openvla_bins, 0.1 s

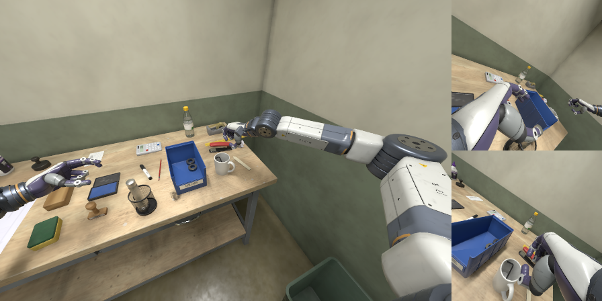R 11 -30 660, -31 65 69, -54 -72 43, 8, tips 18 30 106, 18 63 108, 7 43 74, -10 40 66, -21 40 59. L -441 72 495, 95 3 31, 22 65 -73, 65, tips 15 -7 124, 23 -87 126, 6 -87 125, -10 -40 66, -22 -39 60. Camera 580, 0 -80 -60

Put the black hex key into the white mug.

done
